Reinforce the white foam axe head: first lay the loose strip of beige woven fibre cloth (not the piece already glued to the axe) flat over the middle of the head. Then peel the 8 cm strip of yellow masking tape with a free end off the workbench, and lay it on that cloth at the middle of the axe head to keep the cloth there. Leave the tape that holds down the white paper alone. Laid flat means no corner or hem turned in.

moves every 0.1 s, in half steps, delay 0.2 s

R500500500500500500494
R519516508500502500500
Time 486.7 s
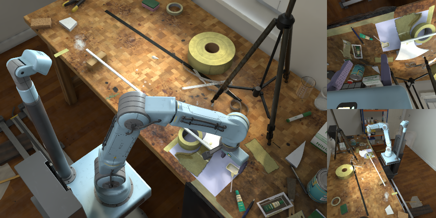C555 R563793402500600500433500574072e484723402

R550538523500504500490
R570554533500506500500
R572558533500508500495
R570558533500508500500
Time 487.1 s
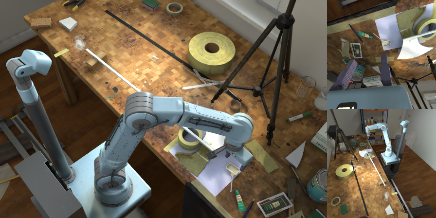C555 R570799405499600500434500575060e490725404

R572558533500506500494
R574558535500506497500
R570556533500508497494
R570556533500508500500
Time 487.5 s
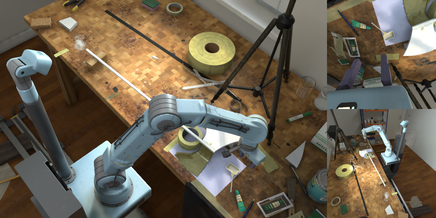C555 R586811413499600500438500579049e507733408

R572556533500508500494
R570556533502506499500
R570556533500506497494
R571556531499508498500
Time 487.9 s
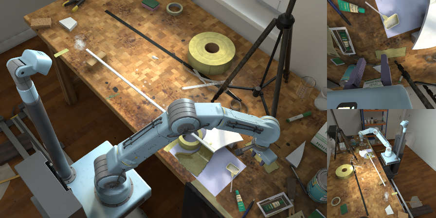C555 R601824420499600500443500582037e523745413

R571556534500508500494
R572558533500506500500
R568554531502506499500
R550540523502506499500
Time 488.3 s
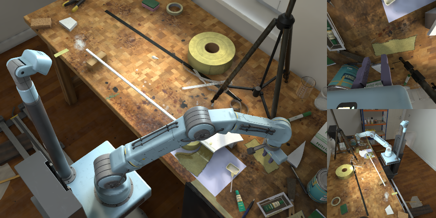C555 R617836428499600500447500585026e538762418

R523520510
hold
hold
R502504499
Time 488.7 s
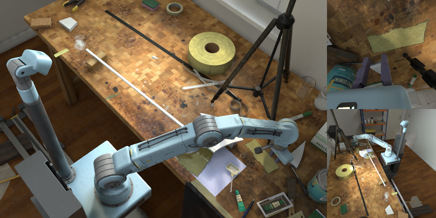C555 R626844432499600500450500587026e547778420

R503532500
R503562500500498500500
R504578502
R504572502
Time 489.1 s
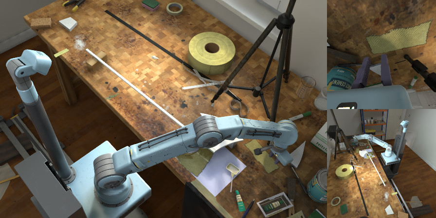C555 R626848432500600500450500586026e547779420

R501542502
R500514500
hold
R500500500
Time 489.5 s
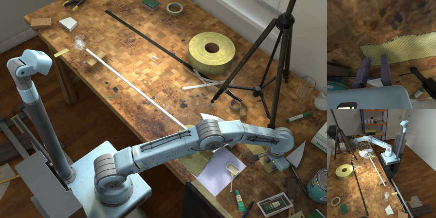C555 R627860432500600500449500586026e550785421

R500500500
R500504500
R500510500
R500512500
R500510500
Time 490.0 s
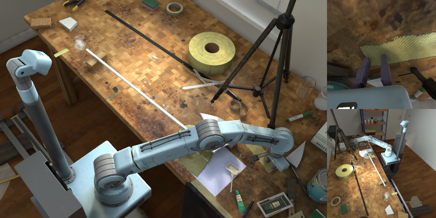C555 R627861432500600500449500586026e550785421

R500510500
R500500500
hold
hold
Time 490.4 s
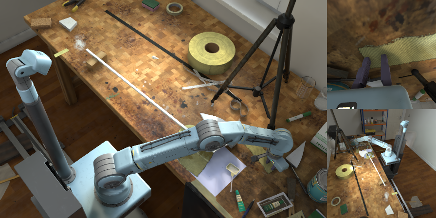C555 R627862432500600500449500586026e550786421

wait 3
R500504500
R500506500500500500494
hold
hold
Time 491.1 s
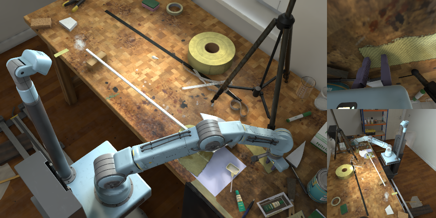C555 R627862432500600500449500586026e550786421

hold
R500506500500500500493
hold
hold
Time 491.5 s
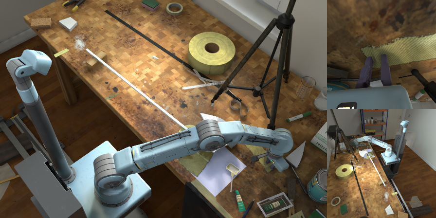C555 R627862432500600500449500586018e550786421

hold
R500506500500500500495
hold
R500506500500500500493
hold
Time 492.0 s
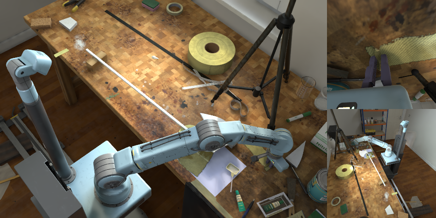C555 R627862432500600500449500586007e550786421

hold
hold
R489474508498484501500
R479442516498468501500
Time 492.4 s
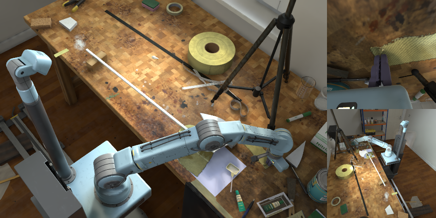C555 R627862432500600500449500586001e550786421

R476422521500462500500
R477424520500464500500
R479424518500464500500
R476424518500464500500
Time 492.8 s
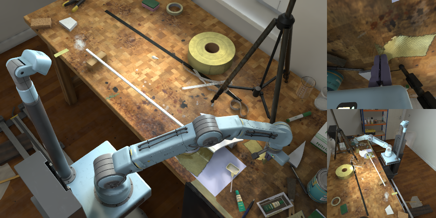C555 R624854434500600500437500577001e546777421

R476428518500464500500
R470432517500464500500
R466438515500464500500
R462446513498462501500
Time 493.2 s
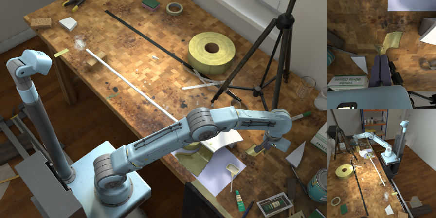C555 R618835439501600500416501554001e540767421

R457454513500464503500
R450460510501464502500
R445466507500464500500
R441472505500464500500
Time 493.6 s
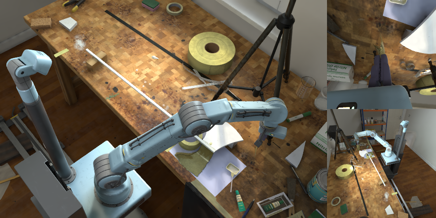C555 R611824442500600500405500532001e533756420

R438480504500464500500
R434484502500464500500
R431486502500464500500
R430488500500462500500
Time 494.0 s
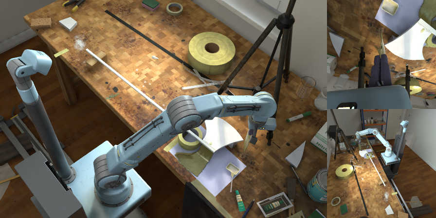C555 R597817443500600500400500501001e522745417

R430488500500464500500
R430490503498464501500
R430490503498464501500
R430488500501464502500
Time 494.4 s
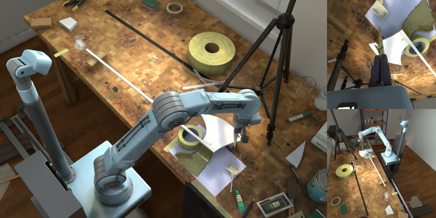C555 R581814443501600500404501474001e510736413

R430488500501464502500
R430490500500464500500
R430490503500464500500
R436490501500466500500
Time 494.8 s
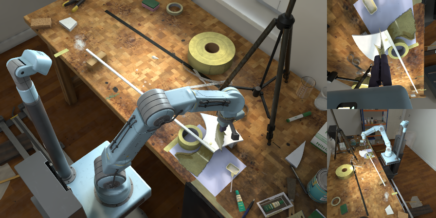C555 R568812443500600500413500451001e498729410

R460492500500480500500
hold
hold
hold
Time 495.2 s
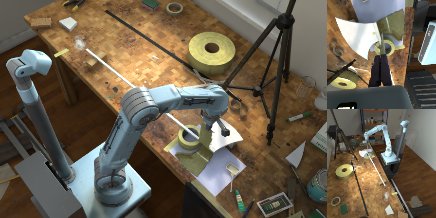C555 R553810443501600500429501430001e488724408

hold
hold
R517538510
R536574521
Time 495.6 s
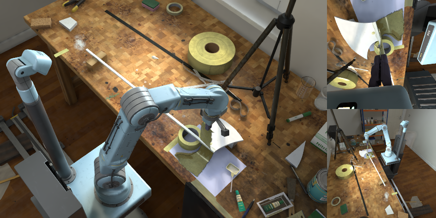C555 R553810443500600500429500430001e488724408

R551582534
R552568546500500500500
R553556550
R554554552
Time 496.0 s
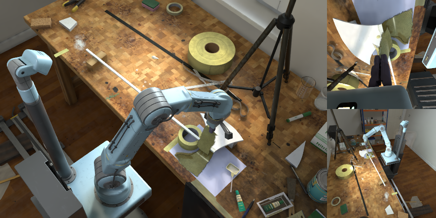C555 R559822448500600500429500430001e499729411

R553550550
R548546547
R543544540
R536546535
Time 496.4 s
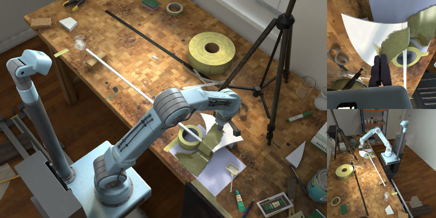C555 R571834459499600500428499430001e515740419

R521544522
R508538507
R500522500
hold
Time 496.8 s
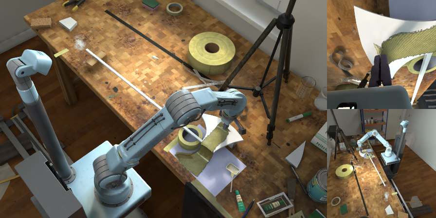C555 R578844466500600500429500430001e524749425

hold
hold
hold
R500504500
R502510499
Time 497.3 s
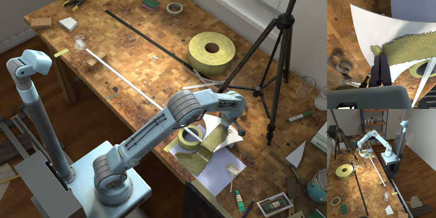C555 R578847466500600500429500430001e525750426

R500512500
R500500500
hold
hold
hold
